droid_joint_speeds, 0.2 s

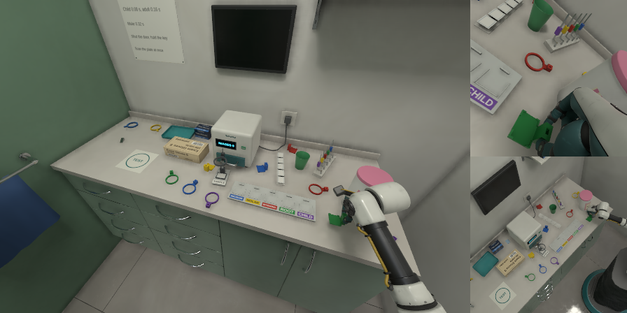R joints 6 36 109 24 -86 30, 443 -407 77, -12 6 -99, 93 -34 -14, 10, tips 15 29 124, 16 63 126, 6 45 62, -10 43 56, -22 42 51. Torso joints 456. Base. Camera 76 -7 669, 77 -2 -64, -3 -100 0

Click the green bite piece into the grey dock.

[0.45, -0.28, -0.30, 0.45, -0.06, -1.28, 1.00, 0.000, 0.000, 0.000, 0.000, 0.000, 0.000, 0.000, 0.000, 0.000, 0.000, 0.000, 0.000, 0.000, 0.000, 0.000, 0.000, 0.000, 0.000, 0.00]
